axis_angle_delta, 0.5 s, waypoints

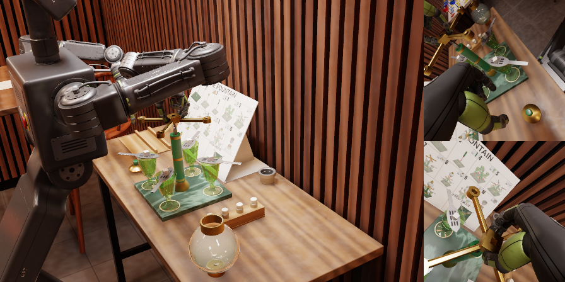R 364 40 278, 5 -2 -100, 100 2 5, 31, tips 15 23 124, 23 70 125, 6 70 125, -10 43 56, -22 42 50. L 298 278 214, 0 0 -100, 0 100 0, 30, tips 15 -16 125, 15 -78 126, 7 -44 74, -10 -40 66, -21 -39 60. Base. Camera -186 -1270 858, 42 80 -43, 87 -49 -7

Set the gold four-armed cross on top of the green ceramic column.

right position: 0.0 0.0 -1.2; gripper: 1.6; thumb: 0.1 1.6 -0.4; index: -0.1 -0.9 -0.2; middle: 0.0 -0.7 -0.2; ring: -0.1 -0.1 0.0; little: 0.0 0.0 0.0
left position: 0.0 0.0 0.0; thumb: 0.0 0.0 0.0; index: 0.0 0.0 0.0; middle: 0.0 0.0 0.0; ring: 0.0 0.0 0.0; little: 0.1 0.0 -0.1
base: 0.0 0.0 0.0
